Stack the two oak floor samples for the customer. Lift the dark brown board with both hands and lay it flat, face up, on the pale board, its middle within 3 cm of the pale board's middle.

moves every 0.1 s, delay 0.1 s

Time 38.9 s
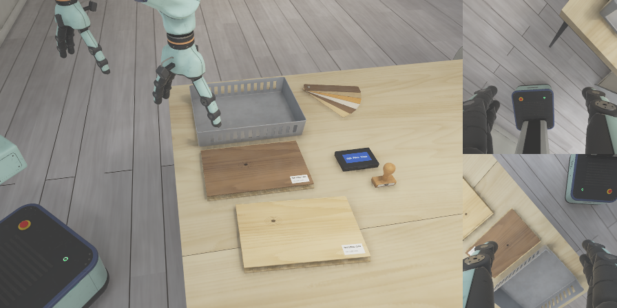C545 R471643434500600500418500558152t500408677i515590678m485590678e407532389 L385647500500600500582500442152t500592677i515409678m485409678e310533482

hold
R500499500
L500499500
Re498504499 Le498503499
Re497506499 Le496506499
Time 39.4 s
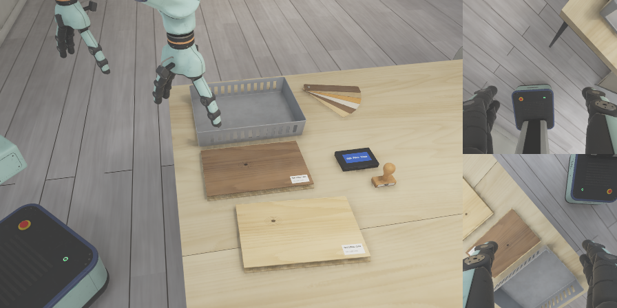C545 R471643434500600500418500558152t500408677i515590678m485590678e406532389 L385647500500600500582500442152t500592677i515409678m485409678e310533482

Re496508498 Le496508499
Re495509498 Le495508499
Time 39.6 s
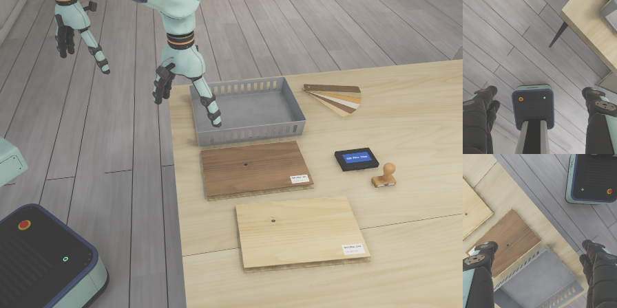C545 R471643434500600500418500558152t500408677i515590678m485590678e406533389 L385647500500600500582500442152t500592677i515409678m485409678e309534482

Re495511498 Le495510498
Re494512498 Le495512498
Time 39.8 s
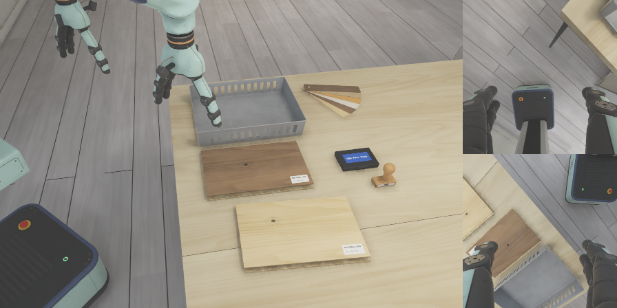C545 R471643434500600500418500558152t500408677i515590678m485590678e405535388 L385647500500600500582500442152t500592677i515409678m485409678e308536482

R500499500e494513498 Le494513498
Re494515498 Le494514498
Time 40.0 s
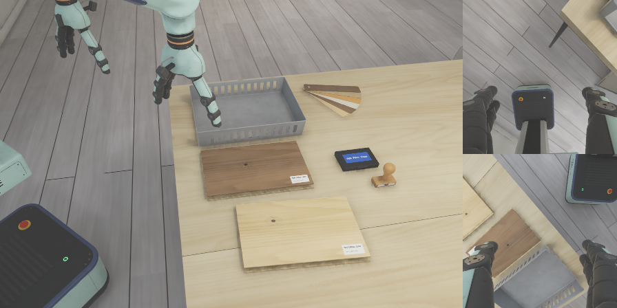C545 R471643434500600500418500558152t500408677i515590678m485590678e404538388 L385647500500600500582500442152t500592677i515409678m485409678e307539481

R500499500e494516498 L500499500e494515498
Re494517498 Le494516498
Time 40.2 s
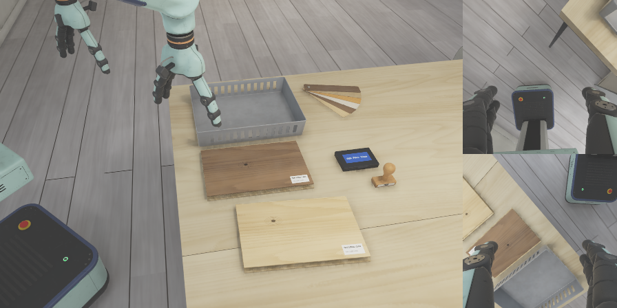C545 R471643434500600500418500558152t500408677i515590678m485590678e402540387 L385646500500600500582500442152t500592677i515409678m485409678e306541481

Re494517498 Le494517498
Re495518498 Le495517497
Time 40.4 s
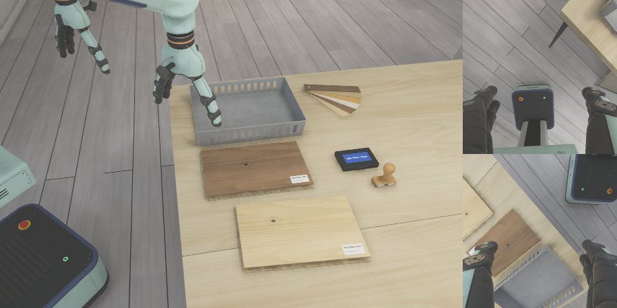C545 R471643434500600500418500558152t500408677i515590678m485590678e401544387 L385646500500600500581500442152t500592677i515409678m485409678e304545480

Re495518499 Le495517497
Re495518499 Le496518498
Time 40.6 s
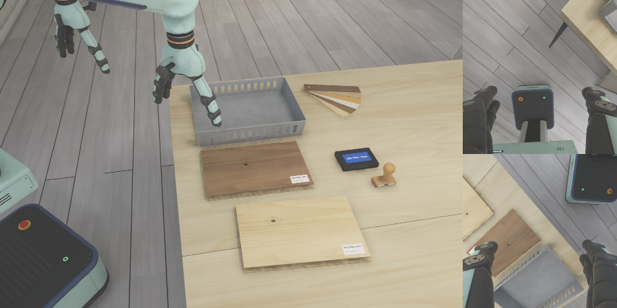C545 R471643434500600500418500558152t500408677i515590678m485590678e400548386 L385646500500600500582500442152t500592677i515409678m485409678e303548480

Re496518499 Le496518498
Re496518499 Le496518498
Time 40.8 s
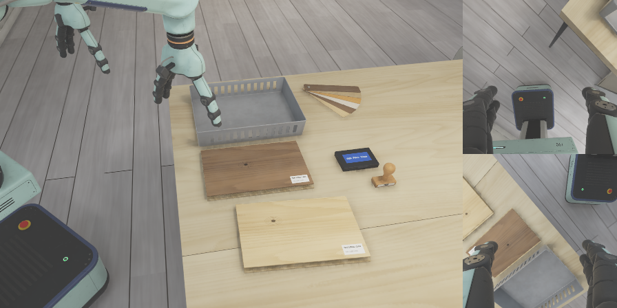C545 R471643434500600500418500558152t500408677i515590678m485590678e399551386 L385646500500600500582500442152t500592677i515409678m485409678e302552479

R500500500e496519500 Le497518498
Re497519500 Le497519498
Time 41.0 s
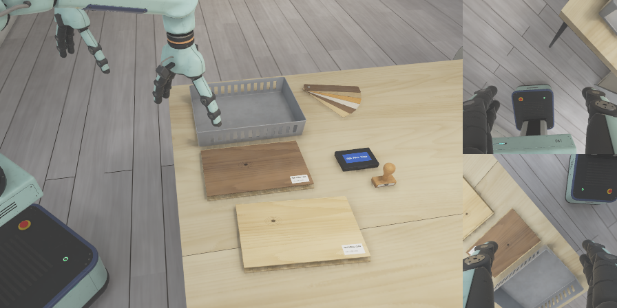C545 R471643434500600500418500558152t500408677i515590678m485590678e398555386 L385646500500600500582500442152t500592677i515409678m485409678e301556479

Re497519500 Le497519498
Re498519500 Le498519499
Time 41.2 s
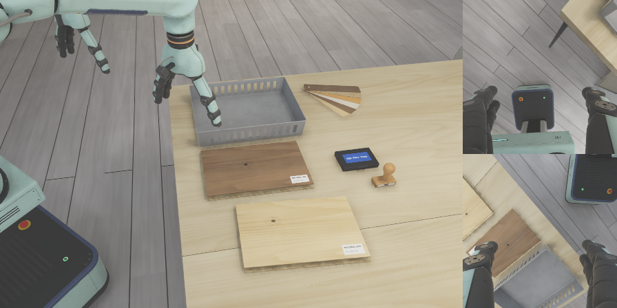C545 R471643434500600500418500558152t500408677i515590678m485590678e397559386 L385646500500600500582500442152t500592677i515409678m485409678e300560479

R500501500e498517500 Le499516499
Re499513500 L500501500e499513499
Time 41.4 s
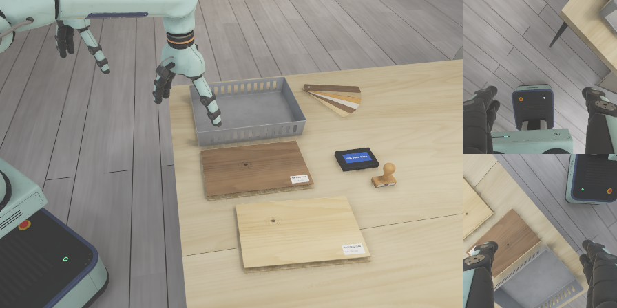C545 R470643434500600500418500558152t500408677i515590678m485590678e397563386 L385646500500600500582500442152t500592677i515409678m485409678e300564478

Re499510501 Le500510499
hold
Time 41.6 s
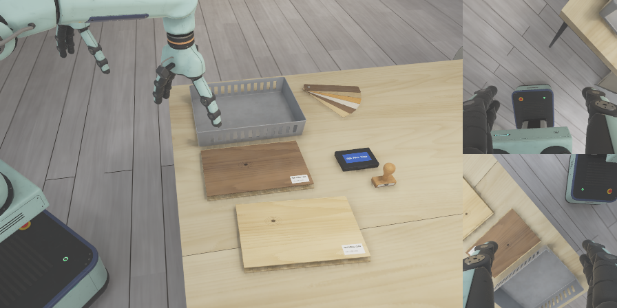C545 R471643434500600500418500558152t500408677i515590678m485590678e396566386 L385647500500600500582500442152t500592677i515409678m485409678e299566478

Re500505500 Le500505499
hold
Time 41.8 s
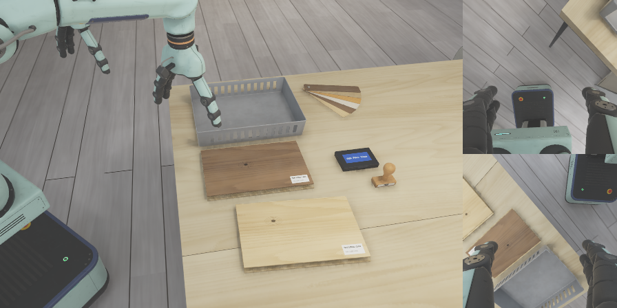C545 R471643434500600500418500558152t500408677i515590678m485590678e396567386 L385646500500600500582500442152t500592677i515409678m485409678e299568478

hold
hold
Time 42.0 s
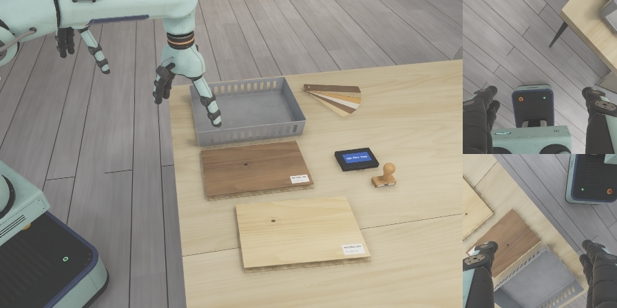C545 R471643434500600500418500558152t500408677i515590678m485590678e396568386 L385647500500600500582500442152t500592677i515409678m485409678e299569478

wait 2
Lt500490504i500505502m500505502
Lt500461512i500524509m500524509
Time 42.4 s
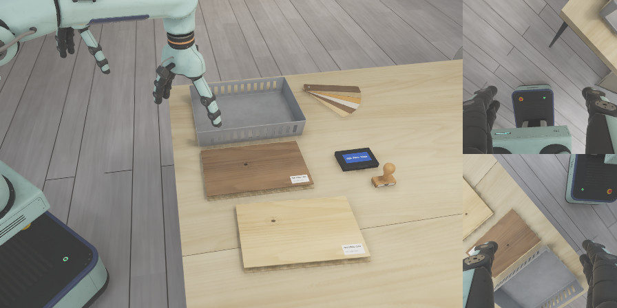C545 R471643434500600500418500558152t500408677i515590678m485590678e396568386 L385647500500600500582500442152t500592677i515410678m485410678e299569478

Lt500421510i500551513m500551513
Lt500393490i500564509m500564509
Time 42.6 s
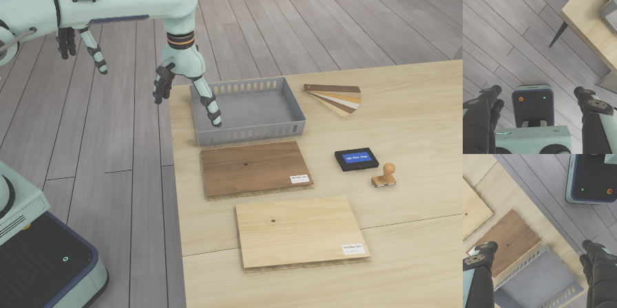C545 R471643434500600500418500558152t500408677i515590678m485590678e396568386 L385647500500600500582500442122t500568686i515423684m485423684e299569478

Lt500399469i500557502m500557502
hold
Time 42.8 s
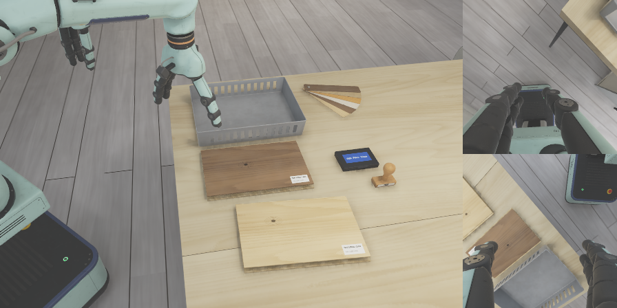C545 R471643434500600500418500558152t500408677i515590678m485590678e396568386 L385647500500600500582500442010t500497683i515464691m485464691e299569478

Lt500470480
Lt500475483
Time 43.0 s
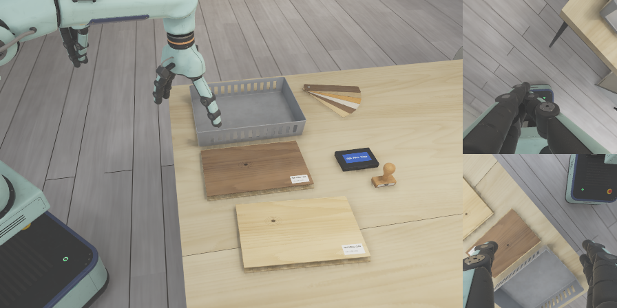C545 R471643434500600500418500558152t500408677i515590678m485590678e396568386 L385647500500600500582500442000t500477675i515471691m485471691e299569478

Lt500477483i500517498m500517498
Rt500509504i500495502m500495502 Lt500480485i500517498m500517498
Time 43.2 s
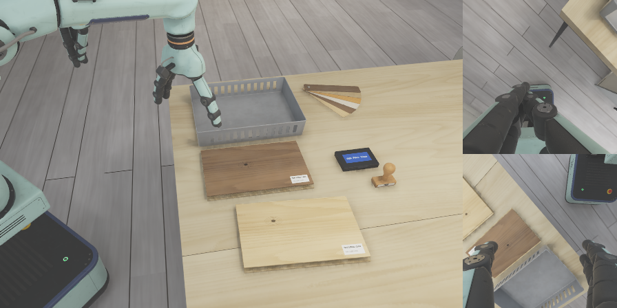C545 R471643434500600500418500558152t500408677i515590678m485590678e396568386 L385647500500600500582500442000t500476675i515471691m485471691e299569478

Rt500539512i500476509m500476509 Lt500479483i500516498m500516498
Rt500579510i500449512m500449512 Lt500478483i500513499m500513499
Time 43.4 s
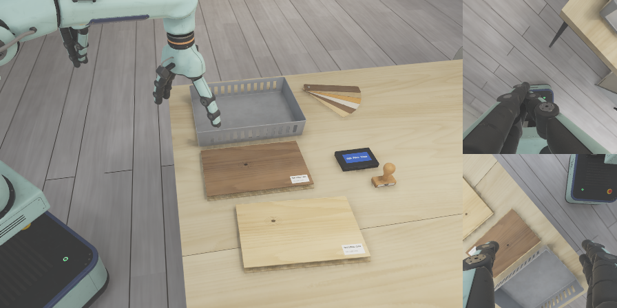C545 R471643434500600500418500558151t500414679i515587679m485587679e396568386 L385647500500600500582500442000t500477676i515471692m485471692e299569478

Rt500607490i500436509m500436509 Lt500476480i500512499m500512499
Rt500601469i500443502m500443502 Li500511499m500511499
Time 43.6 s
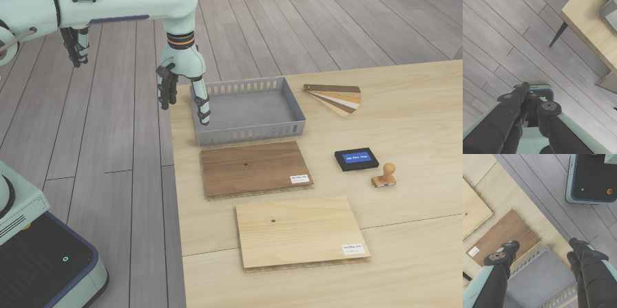C545 R471643434500600500418500558069t500465690i515556689m485556689e396568386 L385647500500600500582500442000t500477675i515470692m485470692e299569478

Ri500466498m500466498 Lt500476480i500509499m500509499
Rt500530480i500484498m500484498 Lt500476480i500510499m500510499
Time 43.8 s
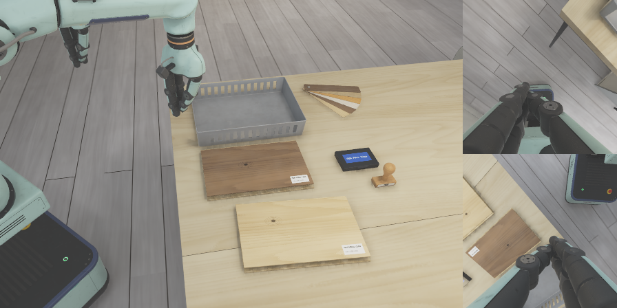C545 R471643434500600500418500558000t500522676i515528691m485528691e396568386 L385647500500600500582500442000t500478675i515470692m485470692e299569478

Lt500475478
Rt500523484i500484498m500484498 Lt500475478i500510499m500510499
R504501499500503501500t500521484i500483498m500484498 L504501495501504501500
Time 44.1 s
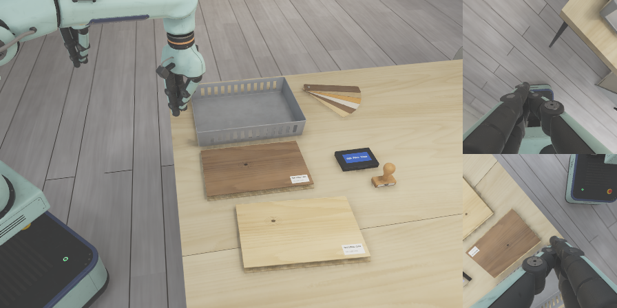C545 R471643434500600500418500558000t500524675i515529691m485529691e396568386 L385647500500600500582500442000t500479675i515471692m485471692e299569478

R511503497501507502500t500522483i500484498m500484498 L510503488502511502500t500474476
R521506494503513503500t500521483i500484498m500486499 L518506477503520503500t500475477i500509499m500509499
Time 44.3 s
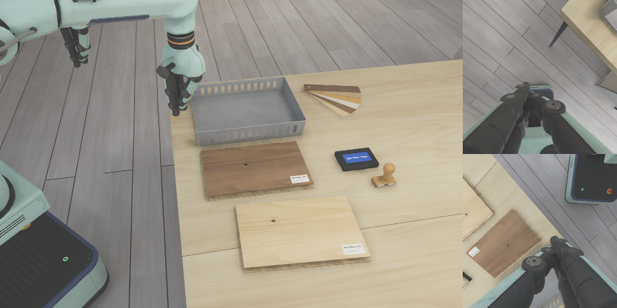C545 R471643434500600500419500559000t500523675i515529692m485529692e397569386 L385647499500600500580501440000t500479675i515471692m485471692e300569477

R528509492504518504500t500523481i500488499 L523508469505527505500t500479481i500508499m500508499
R532510491505521504500m500488499 L526509464506531505500t500478480
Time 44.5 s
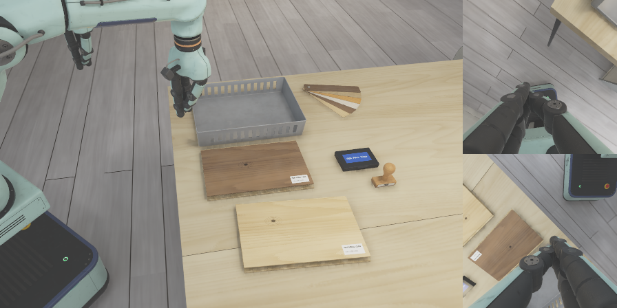C545 R475645433498600502425497566000t500523675i515529692m485529692e400571387 L389648495498600503572504430000t500479675i515472692m485472692e304571475

R533511490505521504500t500525479i500490499m500490499 L527510463507533504500t500477479
R532511490506521503500t500524480i500491499m500491499 L526511464508533503500t500477479
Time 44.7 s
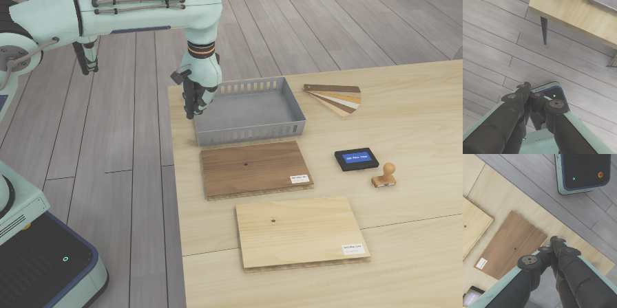C545 R482647431495600506436492576000t500523675i515530692m485530692e405574389 L394650488495600508554509416000t500481675i515473692m485473692e310574471

R532512491506521503500t500525478i500490499 L524511465508533502500t500475478
R531512492506522502500t500525478m500490499 L523512466508533501500t500477479
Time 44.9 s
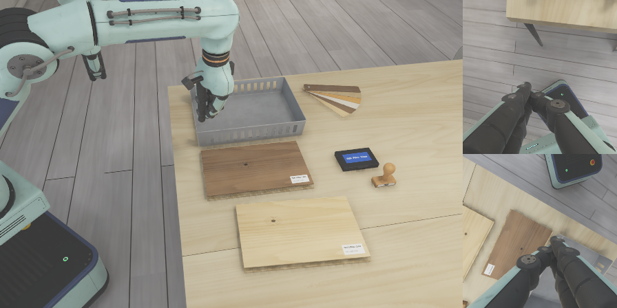C545 R488649430493599511449487585000t500522675i515530692m485530692e410579390 L400652481495599515532515406000t500482675i515474691m485474691e315577466

R531513492506522502500 L523511468508533500500t500478479i500505500m500505500
R530513492507522501500t500526476 L522512469508533499500t500477479
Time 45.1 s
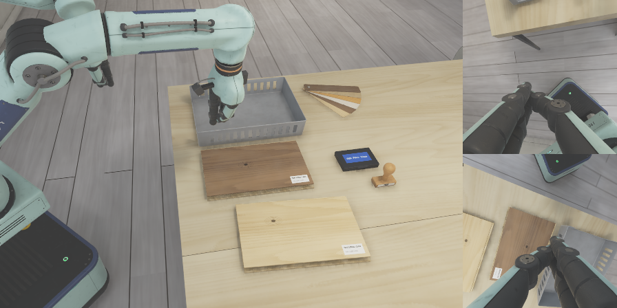C545 R495652428493598516463483591000t500521675i515529692m485529692e415584390 L405654473498598521508521403000t500482675i515474691m485474691e318578461

R530514493507521501500t500525477i500491499m500491499 L522513470508533498500t500478480
R529514494507521500500t500521481i500492499m500492499 L522514472508533497500t500479481i500504500m500504500
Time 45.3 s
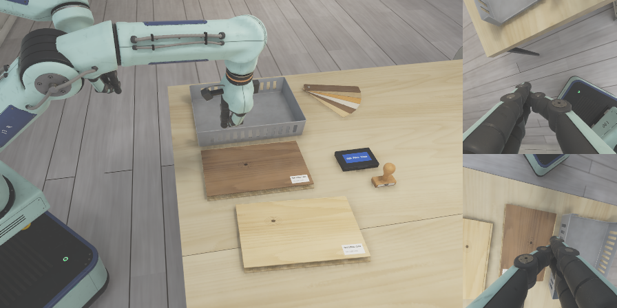C545 R502654426494597522478478595000t500521675i515529692m485529692e419588390 L410657467504596527485527405000t500480672i515473692m485473692e319580457

R529515495507522499500t500525477 L522513474507533496500i500503500m500503500
R529515495507522499500t500525477 L523514475507533495500
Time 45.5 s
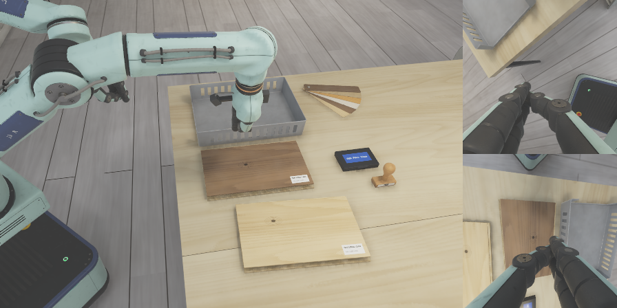C545 R508657425497596527493473596000t500520675i515528692m485528692e423592389 L415660461512594530463533413000t500479672i515472692m485472692e320580454

R529515495507522498500t500523479 L523515476506533494500t500480482i500507499m500507499
R529516496507522498500t500525476 L524515478505533493500i500506499m500506499
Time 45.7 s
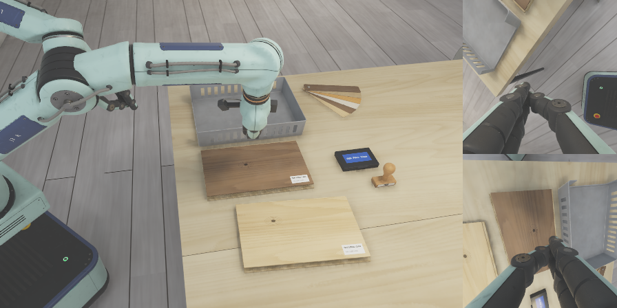C545 R514661424502595532509468594000t500519675i515527692m485527692e425595388 L420663456522592531444538426000t500479672i515471692m485471692e320580453

R528516497507522497500t500525477 L524515481504533493500t500481483i500504500m500504500e500500516
R529518498506521497500 L526516481503534492500t500481482i500508499m500508499e503503520
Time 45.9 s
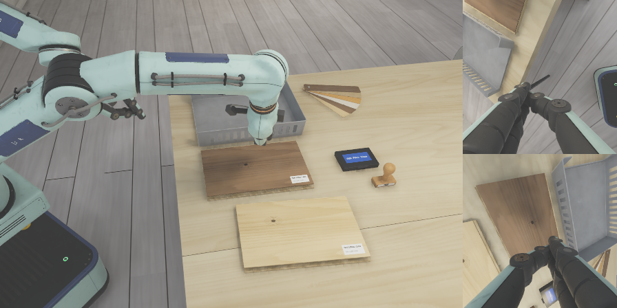C545 R520664423508593535523464590000t500518675i515526691m485526691e427598387 L426666451533590528430544443000t500478671i515473691m485473691e320580454

R529518498506522496500t500525478 L527517483502534491500t500482484e505507523
R529518499506522495500 L529517483501533491500t500482483i500507499m500507499e509512527
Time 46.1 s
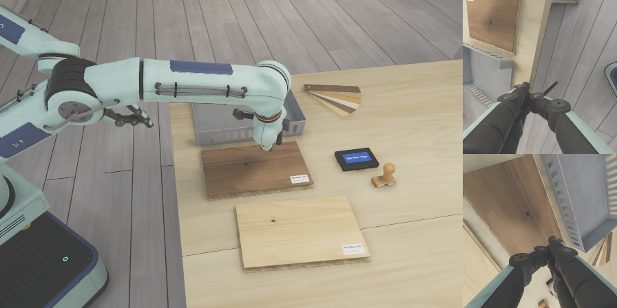C545 R527668423515592537536460584000t500518674i515526691m485526691e428600387 L431669446544587522421549464000t500478671i515471692m485471692e321581457

R529518501506522495500 L530518484500533491500t500482484i500508499m500508499
R529519502505521495500 L531518485499532492500i500510499m500509499
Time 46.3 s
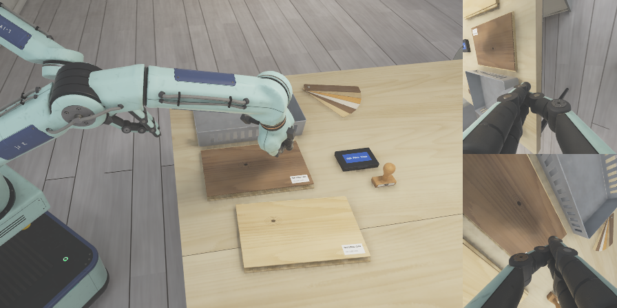C545 R533672423524589538548455575000t500518674i515526691m485526691e429601386 L438673442553584511417554484000t500478671i515472691m485472691e322583462

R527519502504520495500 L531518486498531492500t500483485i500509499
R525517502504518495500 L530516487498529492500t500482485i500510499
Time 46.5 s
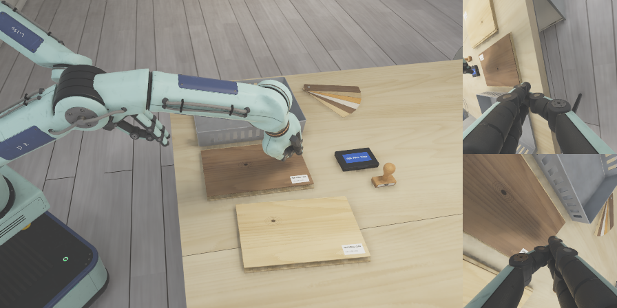C545 R540676423532587537558451565000t500518674i515526691m485526691e430603387 L444677438558581498419558504000t500478671i515472691m485472691e326588469

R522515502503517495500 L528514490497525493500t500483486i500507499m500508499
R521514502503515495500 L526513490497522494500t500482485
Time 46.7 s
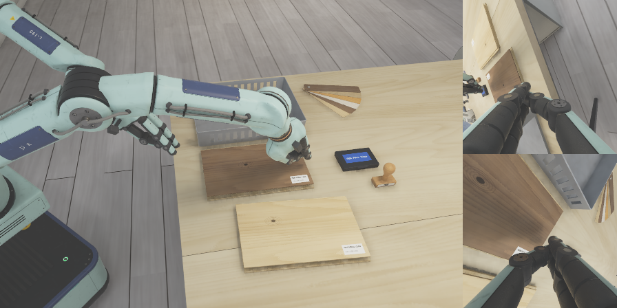C545 R545680423539585535564448556000t500518674i515526691m485526691e431605389 L451680434561578485425562520000t500478671i515472692m485472691e331597477

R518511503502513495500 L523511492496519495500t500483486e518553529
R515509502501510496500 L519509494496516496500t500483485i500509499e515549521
